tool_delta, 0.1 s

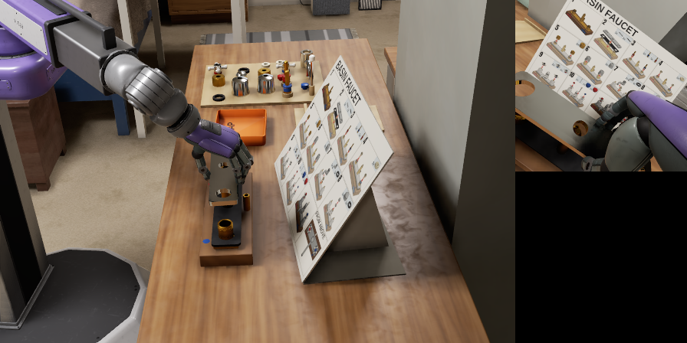R -91 684 1099, 1 99 11, 100 -2 6, 48, tips 15 16 122, 21 78 123, 4 79 123, -13 79 119, -28 75 107. Camera 824, -2 53 85, 100 4 0

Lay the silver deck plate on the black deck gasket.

R499499505501501501485t502535488i499480497m501487497r500495500l500500500
